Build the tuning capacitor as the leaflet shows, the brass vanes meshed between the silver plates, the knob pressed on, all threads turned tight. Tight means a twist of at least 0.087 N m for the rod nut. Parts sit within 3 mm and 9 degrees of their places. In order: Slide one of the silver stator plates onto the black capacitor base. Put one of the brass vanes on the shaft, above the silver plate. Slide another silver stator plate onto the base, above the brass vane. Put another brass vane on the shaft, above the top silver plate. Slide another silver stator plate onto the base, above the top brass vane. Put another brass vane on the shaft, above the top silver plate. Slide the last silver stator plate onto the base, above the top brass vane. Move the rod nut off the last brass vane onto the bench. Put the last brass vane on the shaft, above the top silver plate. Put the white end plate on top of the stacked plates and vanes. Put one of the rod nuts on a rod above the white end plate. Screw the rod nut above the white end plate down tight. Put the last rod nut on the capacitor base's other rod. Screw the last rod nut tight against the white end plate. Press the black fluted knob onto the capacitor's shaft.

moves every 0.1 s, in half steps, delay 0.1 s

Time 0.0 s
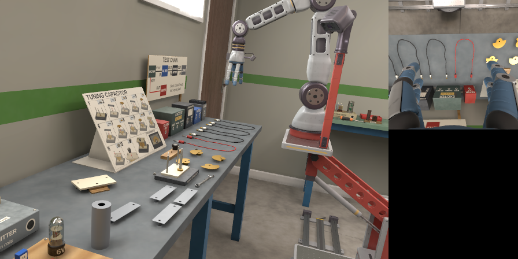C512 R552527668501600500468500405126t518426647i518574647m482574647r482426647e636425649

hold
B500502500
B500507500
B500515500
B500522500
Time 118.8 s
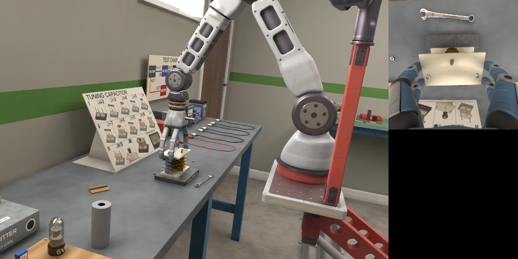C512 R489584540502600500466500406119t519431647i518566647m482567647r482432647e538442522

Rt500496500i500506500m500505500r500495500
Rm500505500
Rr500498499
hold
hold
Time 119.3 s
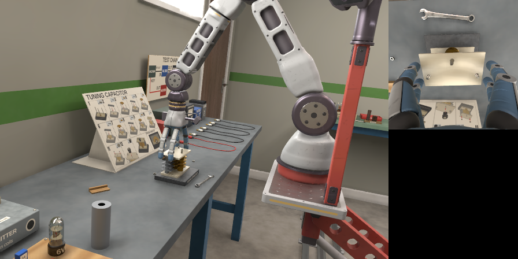C512 R489584540502600500466501406126t519427647i518573647m482573647r482428647e538442522

hold
Ri500501500m500501500r500499500
Rt500499500
Ri500501500r500499500
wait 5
R500484500
R500466500
R497450501
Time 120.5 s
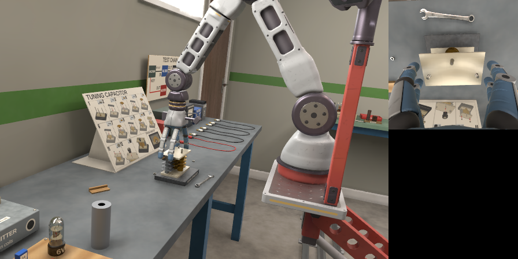C512 R489583540502600500466501406126t519426647i518574647m482574647r482426646e539442521

R494446501499504502500t499502500i500498500m500499500r500502500
R490460501499530502500t499505500i500495500m500495500r500506500
R486480500500558500500t500508499i500492500m500492500r500509500
R480494501500582500500t500510500i500490500m500490500r500510500
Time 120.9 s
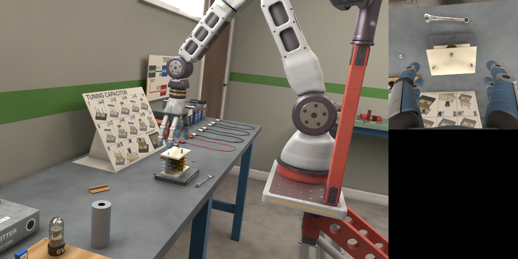C512 R488573540501600499458500409126t518428647i518572647m482572647r482429647e545438519

R480498501500596500500t500509500i500489500m500490500r500510500
R479502503500600500500t500508500i500489500m500490500r500510500
R479502503500602500500t500506500i500489500m500490500r500511500
R480502501500602500500t500505500i500489500m500490500r500512500
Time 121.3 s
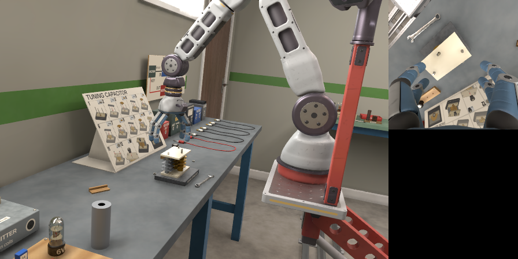C512 R484572541501600500412501453103t518440647i518559647m482560647r482441647e543439519

R481502499500602500500t500506500i500489500m500490500r500512500
R483502500502602501500t500507499i500489496m500490498r500511495
R483502500500602500500t500508500i500489492m500490495r500511491
R483502500500602500500t500508500i500489488m500489491r500511487
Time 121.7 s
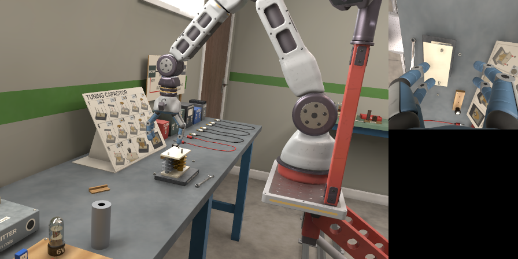C512 R480572541501600500403501525082t518448647i518545646m482548647r482455646e541440520

R482502502500602500500t500509497i500490487m500489487r500510488
R483502500499602502500t500509493i500490491m500490488r500510492
R480502501499604502500t500509490i500490495m500490492r500510496
R479502503500604500500t500509488i500490499m500490497r500510499
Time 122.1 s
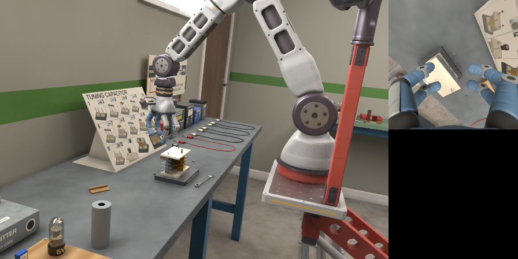C512 R476573541501600500446501584057t518459644i518531632m482533634r482469632e538442520

R479504503500600500500t500509490i500490500m500490499r500505500
R482504502500590500500t500509494i500495500m500495500r500505500
R483508500500574500500t500507498i500495500m500495500r500505500
R487522501500546500500t500506500m500496500
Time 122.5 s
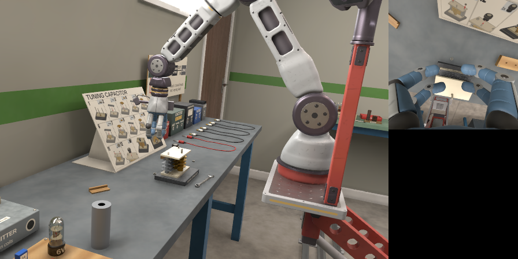C512 R472574541500600500515500599035t518470631i518521631m482522631r482477631e536444520

R490536501500520500500t500505500
R494556501500506500500t500507500
R497570501
R500578500t500501499i500498499m500498499r500502499
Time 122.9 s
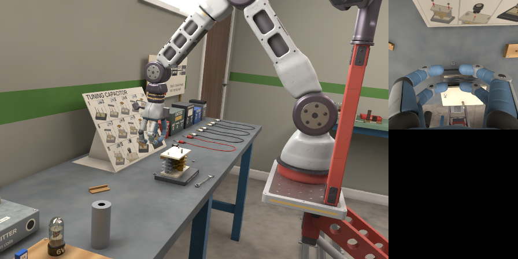C512 R470581542500600500536500593025t518478631i518518631m482519631r482482631e530448522

R500574500t500503497i500493496m500492496r500507496
R500560500t500500499i500500499m500499500r500501500
R500544500t500502501i500502501m500501501r500498501
R500528500i500504502m500504502
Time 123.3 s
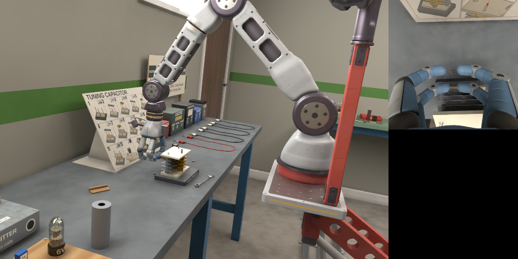C512 R470596542501600500536500593017t518481629i518514629m482514629r482486629e522456525

R498516499t500501501
R500508500
R500506500
hold
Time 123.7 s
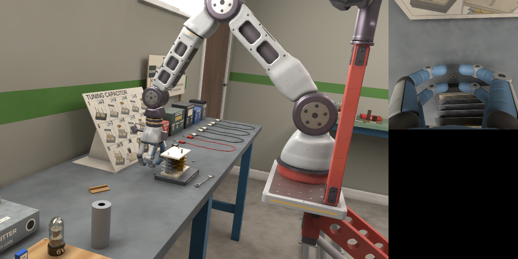C512 R470600541500600500535500594020t518482631i518518631m482518630r482482631e519458525

hold
R500500500
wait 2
R500512500502502501500
R500524500502506501500
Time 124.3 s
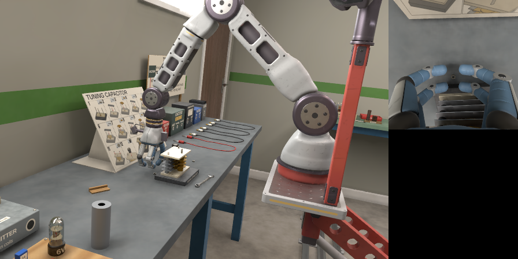C512 R470601542500600500536500593020t518482631i518518631m482518631r482482631e519458525

R501530498500506500500
R501528498
R500522500500502500500
R500516500
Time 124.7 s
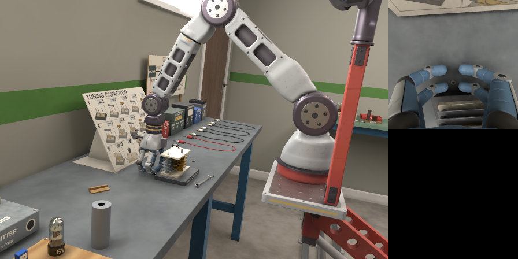C512 R470607541500600500538500592020t518482631i518518631m482518631r482482631e516462526

hold
R500504500
Rt500503500i500498500m500498500r500502500
Rt500506500i500495500m500495500r500505500
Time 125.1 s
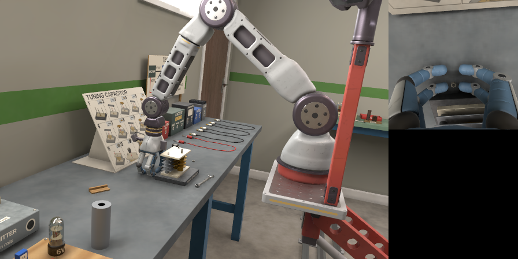C512 R470608541500600500539500592020t518482631i518518631m482518630r482482630e515463526

hold
Rt500504500i500495500m500495500r500505500
Rt500503500i500495500m500495500r500505500
Rt500503500i500495500m500495500r500505500
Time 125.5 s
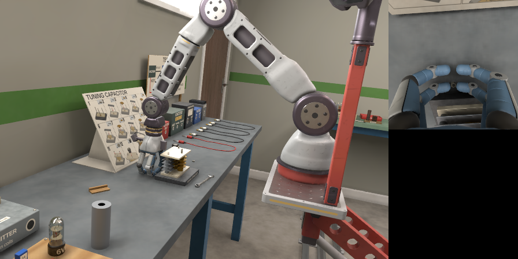C512 R470608541500600500539500592009t518488631i518513631m482513630r482487630e515463527

Rt500503500i500495500m500495500r500505500
Rt500504500i500495500m500501500r500499500
Rt500504500i500495500m500501500r500499500
Rt500504500
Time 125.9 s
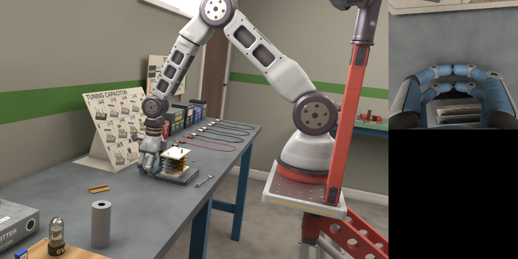C512 R470608541500600500539500592000t518492631i518507631m482511631r482489631e515463527

Rt500500499i500498499m500497499r500503499
Rt500500498i500497497m500495498r500505498
Rt500501498
Ri500497498
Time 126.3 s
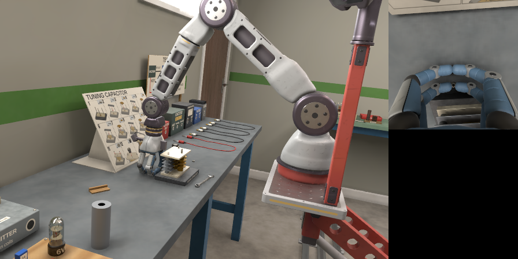C512 R470608541500600500539500592000t518492630i518506630m482511630r482489630e515463527

hold
R500500500
R496496502
R491494503
R481496507500496500500
R473498508500494500500
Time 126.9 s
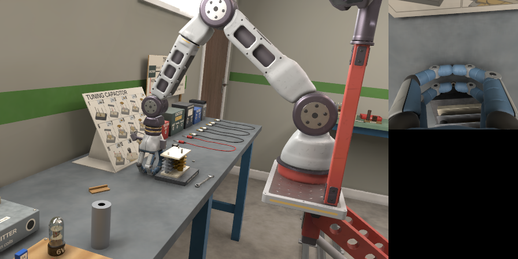C512 R469608542500600500539500592000t518493630i518505630m482510630r482490630e515463527

R470500509500494500500
R470500509500494500500
R478502507
R485504504
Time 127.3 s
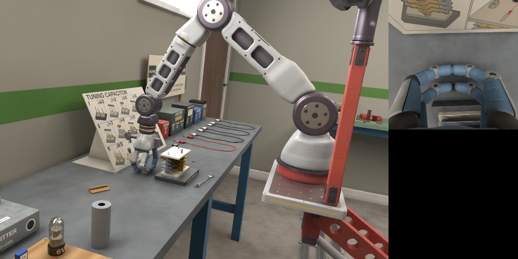C512 R463607543500600500535500594000t518493630i518505630m482510630r482490630e513466527

R493502503t500499500i500501500m500499499r500501499
Rt500493501i500508501m500504500r500496500
Rt500490501i500512500m500507500r500493500
R500502500t500491500i500511500m500508500r500493500
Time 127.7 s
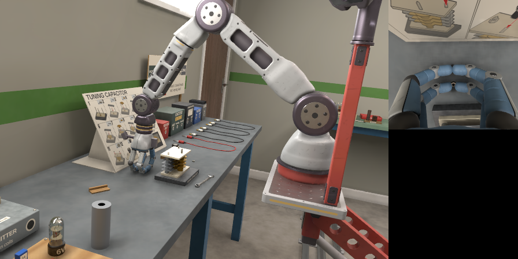C512 R461608544500600500534500594000t518491630i518507630m482511630r482489630e512467527

Ri500507500m500505500
hold
hold
hold
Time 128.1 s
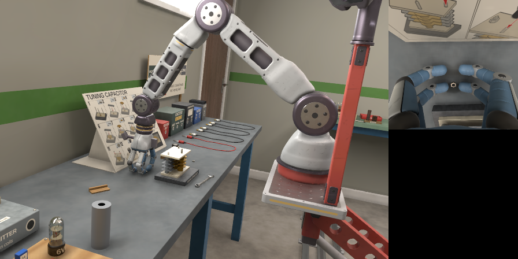C512 R461608544500600500534500594020t518482630i518518630m482518630r482482630e512467527

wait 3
R509498497500498500500
R519496493
R529494488500498500500
R535494487500498500500
R532498488500498500500
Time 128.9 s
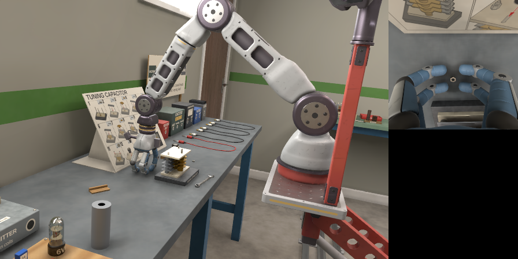C512 R464607543500600500533500594020t518482630i518518630m482518630r482482630e514465527

R523504491
R511510495
R504512498
hold
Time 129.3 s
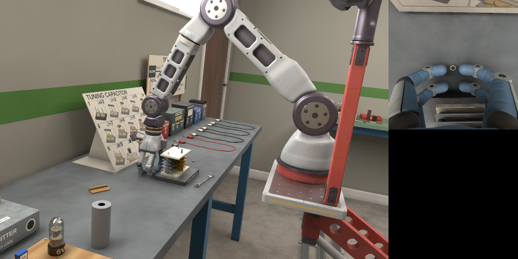C512 R470608541500600500532500595020t518482630i518518630m482518630r482482630e515463526

hold
Rt500505501i500497501m500497501r500503501
Rt500506501i500495501m500496501r500504501
Ri500495500
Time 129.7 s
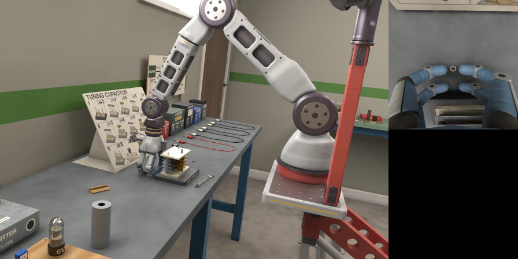C512 R470608541500600500532500595017t518484631i518517631m482517630r482483630e515463526

Rt500504500i500495500m500495500r500505500
Rt500503500i500495500m500495500r500505500
Rt500503500i500495500m500495500r500505500
Rt500503500i500495500m500495500r500505500
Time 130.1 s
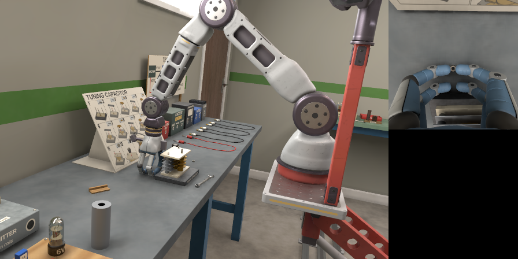C512 R470608541500600500532500595007t518489631i518512631m482512631r482488631e515463526

Rt500498500i500500499m500495500r500505500
Rm500495500r500505500
Rt500500499i500498499m500499500r500501500
Rt500503499i500495499m500499499r500501499
Rm500498498r500502498
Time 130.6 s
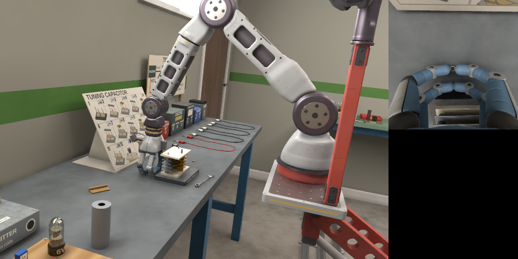C512 R470608541500600500532500595007t518488631i518511630m482507631r482493631e515463526

hold
Ri500496498
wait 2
R500496500
R500486500
R500472500
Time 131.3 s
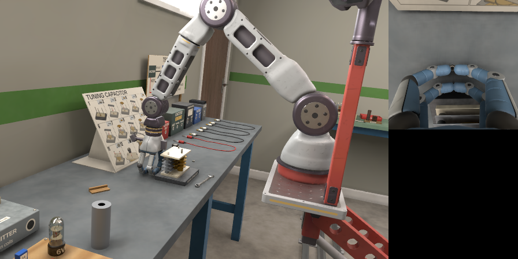C512 R470608541500600500532500595005t518489631i518509630m482507630r482493630e515463526

R500460500
R500436500
R500412500
R502400501
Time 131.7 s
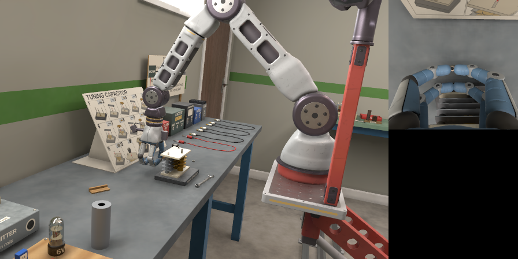C512 R469597541500600500533500595005t518489631i518509630m482507630r482493630e520457525

R500400500
R501410498
R502424497498494499500
R504452493498474499500
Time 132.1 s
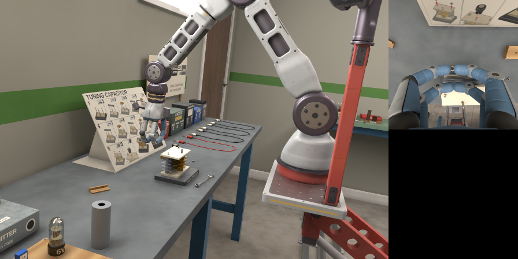C512 R470577541500600500532500595005t518489631i518509630m482507630r482493630e532446521

R508476491500448500500
R511492488500424500500
R511496488500406500500
R511500488501400498500
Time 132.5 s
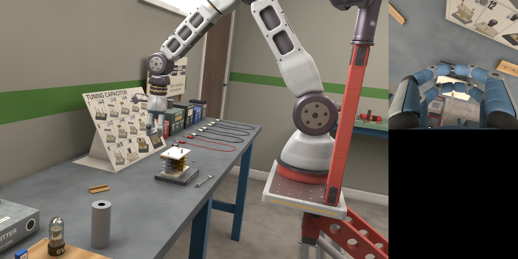C512 R471572539500600500490500600005t518489631i518509630m482507630r482493630e537443519

R511502488503398499500
R508502488500398500500
R509502490500396500500
R509502490500396500500
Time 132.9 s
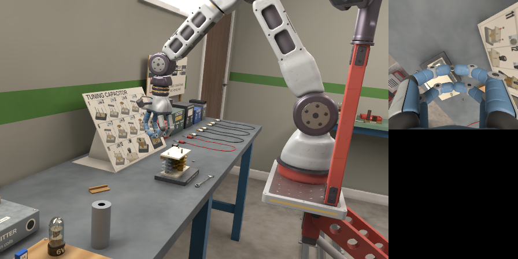C512 R473572536500600500425500567005t518489631i518509630m482507630r482493630e538442518

R509502490500398500500
R507502490500398500500
R508500488500398500500
R508500488500396500500
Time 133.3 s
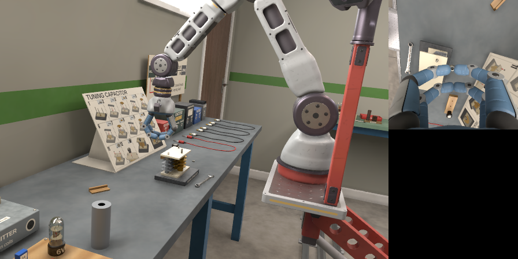C512 R475572534500600500400500498005t518489631i518509630m482507630r482493630e539441517

R508502491500396500500
R508502491502398501500
R508502491502398501500
R509502490501398498500
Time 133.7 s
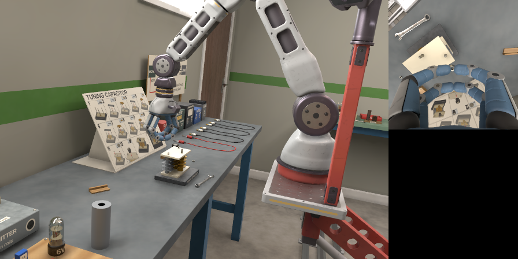C512 R477573532500600500428500430005t518489631i518509630m482507630r482493630e540440516

R509502490501398498500
R508500488500396500500
R508500488500396500500
R509502490500398500500
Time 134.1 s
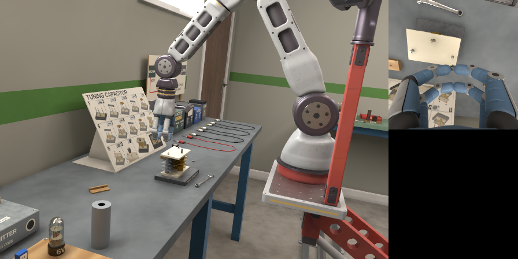C512 R479573530500600500495500400005t518489631i518509630m482507630r482493630e541440515

R511502488502398501500
R511502488502396501500
R509504487500400500500
R509506490500416500500
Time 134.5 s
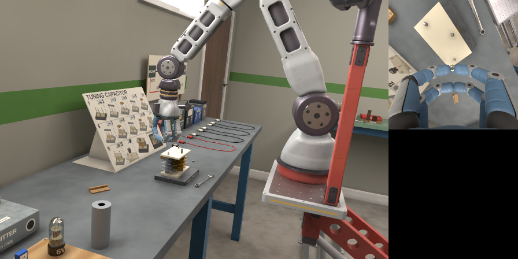C512 R481573527500600500564500424005t518489631i518509630m482507630r482493630e542439513

R508508491500434500500
R507514493500462500500
R504522493500484500500t500503498i500498499
R502520497
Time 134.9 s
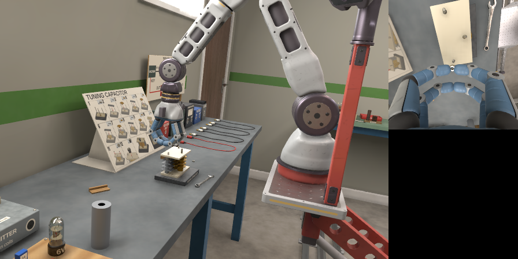C512 R483576525500600500589500454005t518489631i518509630m482507630r482493630e542439513

R501516498
R500510500
R500506500
hold
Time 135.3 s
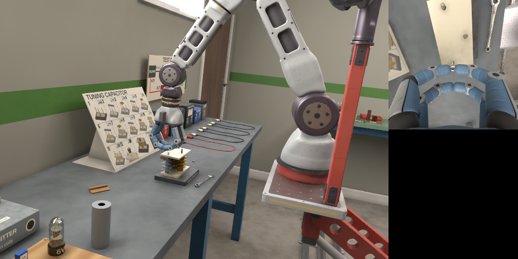C512 R483579525500600500590500455005t518489630i518510631m482507630r482493630e539440513

R500502500
hold
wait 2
R500510500
R500520500
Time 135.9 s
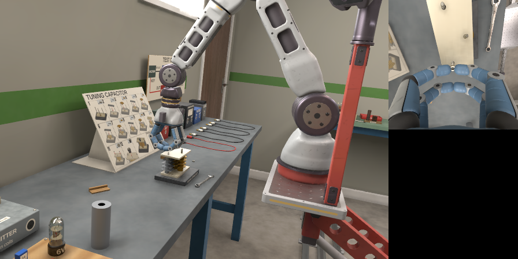C512 R483579525500600500589500455005t518489630i518510631m482507630r482493630e539440513

R500522500
R500516500
R500514500
R500512500
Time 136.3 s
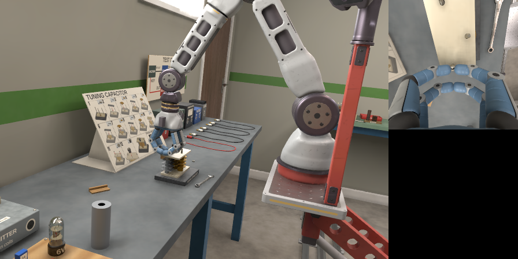C512 R483583525500600500589500455003t518490630i518509630m482507630r482493630e536442514

R500508500i500498499
Rt500501501i500498500
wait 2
R500504500t500502500i500495499m500495498r500505498
R500500500t500503499i500494498m500495497r500505497
Rt500501499i500498499m500498499r500502499
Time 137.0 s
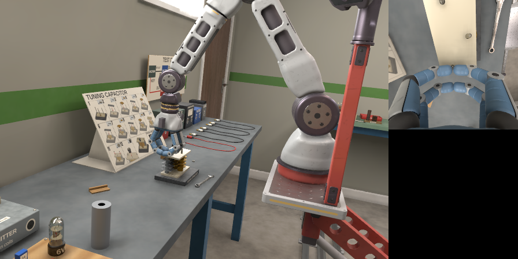C512 R483584525500600500589500455001t518491629i518508629m482507629r482494629e536442514

R500502500500500500500t500500499i500501499m500501500r500499500
Rt500499499i500502500m500502500r500498500
Rt500498500m500502500r500498500
Ri500502500m500502500r500498500
Rt500496500i500504500m500503500r500497500
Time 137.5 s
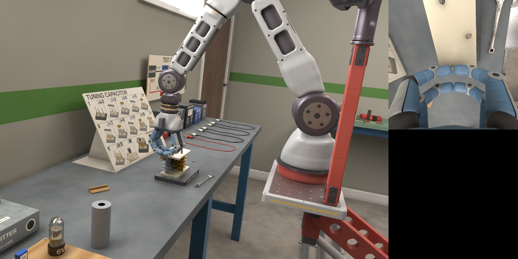C512 R483584525500600500589500455002t518490628i518509628m482508629r482492629e536443514

Rt500494500i500506500m500504500r500496500
Ri500504500
Rt500498501i500503501m500504500r500495500
Rt500500502i500501502m500503501r500496501
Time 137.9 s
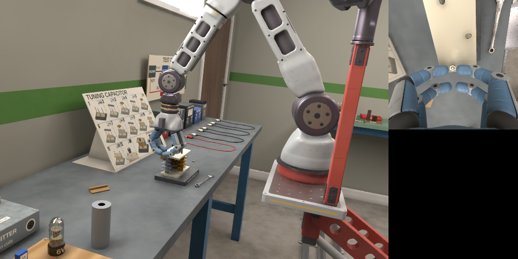C512 R483584525500600500589500455012t518485628i518513628m482512630r482489629e536443514

Ri500501502m500503501
R500502500t500502501m500499501r500501501
Rt500506501i500496501m500496501r500504501
Rm500495500r500505500
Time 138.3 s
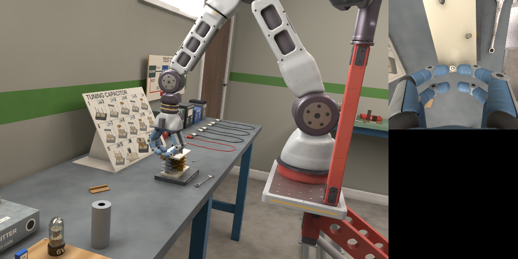C512 R483584525500600500589500455013t518486630i518515630m482514631r482486631e535443514

Ri500495500m500495500r500505500
Rt500499500i500495500m500495500r500505500
Ri500499499m500495500r500505500
Rt500500499i500499499m500497500r500503500
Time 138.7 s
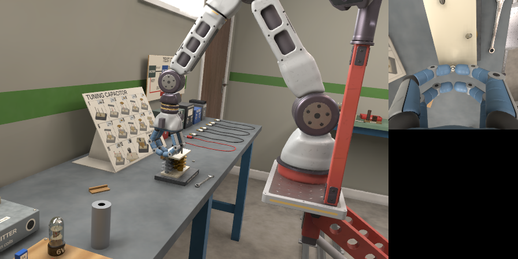C512 R483584525500600500589500455006t518489631i518510631m482508631r482492631e535443514

Rt500504498i500495497m500496497r500504497
hold
Rt500505498i500494498m500496497r500504497
hold
Ri500494497
hold
R500502500500506500500
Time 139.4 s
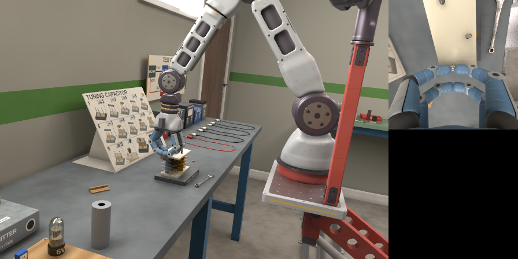C512 R483584525500600500589500455005t518489631i518510631m482506630r482494630e535443514

R496504502500532500500
R491506506498564499500
R491506510498592499500
R490504515499610502500
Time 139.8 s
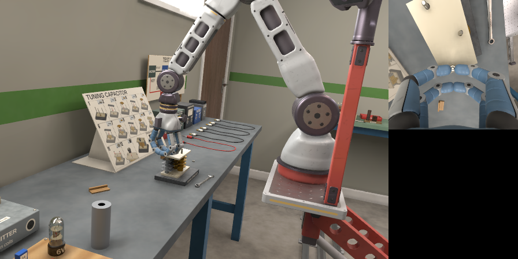C512 R482584526500600500572500430005t518490630i518510630m482506630r482494630e535443514

R493504517499616502500
R496504517499618502500
R500504517498618499500
R505504518498618499500
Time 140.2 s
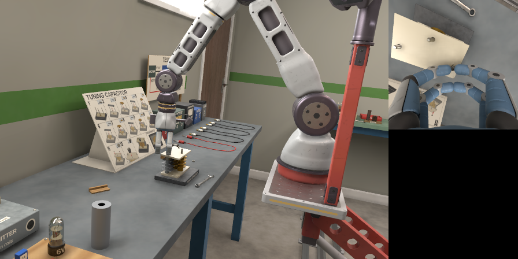C512 R480584530500600500497500400005t518489630i518510630m482506630r482494630e534444516

R508504517500618500500
R512504515499618502500
R514504512499618502500
R516504508500616500500
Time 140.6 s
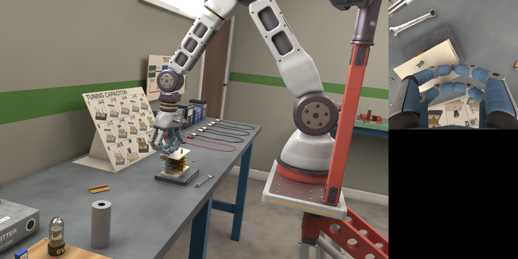C512 R482584533500600500423500436005t518489630i518510630m482506630r482494630e534444518

R516504506500604500500
R513504502500586500500
R508504498500552500500
Rt500503499i500495498m500497499r500503499
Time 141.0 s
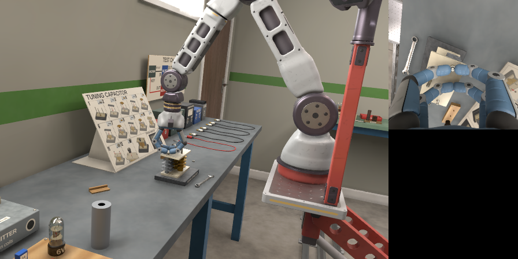C512 R485584534500600500400500499005t518489630i518510630m482506630r482494630e536443519

R501502498500498500500t500501500i500498500m500499500r500501500
R498502499500486500500t500499500i500501500m500501500r500499500
R494502498502462501500
R491504499503438499500t500498500
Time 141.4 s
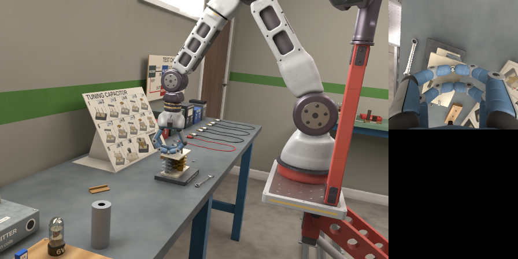C512 R485584534500600499400500495005t518489630i518510630m482507630r482493630e536443519

R488504497503416499500i500502500m500501499r500499499
R486502493500402500500t500496500i500504500m500503500r500497500
R488500489500396500500t500495500i500506500m500507500r500493500
R489500488500394500500m500507501r500493501
